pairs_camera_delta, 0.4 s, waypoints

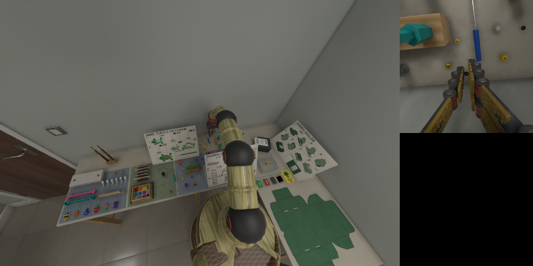R 108 12 1312, -1 57 82, -98 14 -10, 7. Base. Camera 1111, 0 -61 -79

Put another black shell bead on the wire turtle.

position x=-42 y=+29 z=-103 rotation rx=-2.1 ry=+13.2 rz=+17.5 grip=-2 | base forward=+0 left=+0 turn_left=+0.0
